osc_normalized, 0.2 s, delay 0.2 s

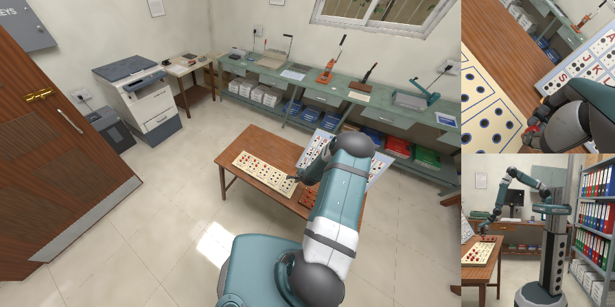R 584 -114 94, 0 0 -100, 97 -24 0, 7, tips 15 35 124, 21 58 125, 4 57 125. Base. Camera 15 190 962, 62 14 -78, 22 -98 0

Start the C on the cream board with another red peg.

[0.120, 0.183, -0.019, -0.001, -0.004, 0.086, 1.00, 0.000, 0.000, 0.000, 0.000, 0.000, 0.000, 0.000, 0.000, 0.000, 0.000, 0.000, 0.000]
